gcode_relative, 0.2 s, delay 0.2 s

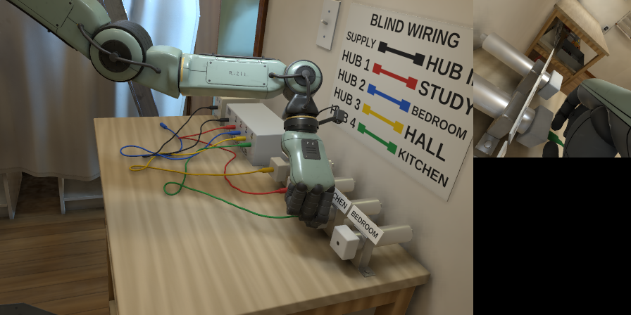R 514 -563 884, -4 8 -100, -50 -86 -5, 9, tips 22 36 128, 24 77 131, 8 52 89, -14 49 79. Base. Camera -58 -919 1315, 65 62 -44, 72 -68 11

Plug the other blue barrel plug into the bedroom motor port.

G91 G1 X-12.7 Y7.5 Z10.0 A-0.7 B-1.5 C0.5 S9.1
